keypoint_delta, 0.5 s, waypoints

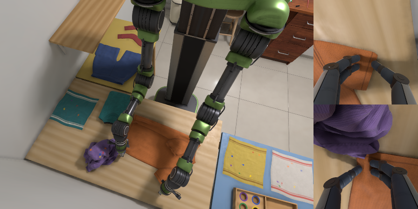R -193 1064 157, 0 100 0, 12 0 99, 18, tips 0 -17 144, 12 17 145, -12 18 145. L 70 1062 -57, 0 100 0, -72 0 -70, 26, tips 0 21 145, 12 -21 147, -12 -21 147. Base. Camera 1081, 1 91 40, 100 -1 0

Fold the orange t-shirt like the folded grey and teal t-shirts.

R501503504501499515497500481t500510496i500491498m500490498 L503504503513500511490500489t500492500i500509500m500509500 B500500500
